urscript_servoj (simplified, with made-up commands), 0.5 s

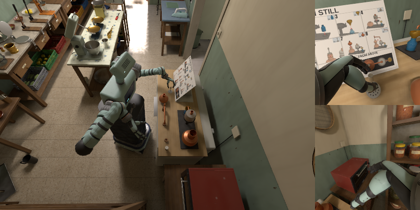R joints 16 103 43 141 -143 122 -84, 361 -320 441, 73 30 -61, 39 -92 2, 81, tips 13 -10 103, 18 89 104, 3 90 105. L joints -13 33 25 133 75 -84 68, 369 362 87, 26 -52 -81, -89 -45 0, 36, tips 13 -16 104, 18 -63 105, 3 -64 105. Torso joints 270. Base. Camera 517 -632 1245, -15 53 -84, 95 33 4
right: servoj([0.2768, 1.7952, 0.7480, 2.4653, -2.5005, 2.1250, -1.4649])
right: rq_move(0)
right: set_thumb([0.013, -0.010, 0.103])
right: set_index([0.018, 0.089, 0.104])
right: set_middle([0.003, 0.090, 0.105])
left: servoj([-0.2272, 0.5771, 0.4446, 2.3168, 1.3027, -1.4658, 1.1814])
left: rq_move(142)
left: set_thumb([0.013, -0.016, 0.104])
left: set_index([0.018, -0.063, 0.105])
left: set_middle([0.003, -0.064, 0.105])
set_torso([0.270])
set_base([0.000, 0.000, 0.0000])

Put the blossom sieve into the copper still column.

left: servoj([-0.2263, 0.5740, 0.4399, 2.3128, 1.2959, -1.4625, 1.1777])
left: rq_move(172)
left: set_thumb([0.013, -0.020, 0.104])
left: set_index([0.018, -0.058, 0.105])
left: set_middle([0.003, -0.061, 0.105])
set_base([0.000, 0.000, -0.0003])
